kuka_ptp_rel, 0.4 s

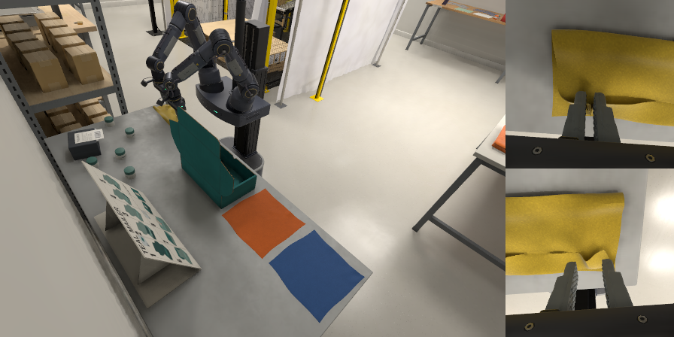R joints -44 40 -34 100 4 58 13, 421 -88 48, -14 0 -99, 0 -100 0, 26. L joints -20 41 0 99 -19 57 34, 429 72 24, -14 0 -99, 0 -100 0, 8. Torso joints 426. Base. Camera 1037 1215 885, -53 -49 -69, -74 67 10

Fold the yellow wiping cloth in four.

R: PTP_REL {A1 -0.57, A2 0.06, A3 -0.10, A4 1.35, A5 -0.19, A6 -2.20, A7 0.50}
R: GRIP(31.0)
L: GRIP(6.8)
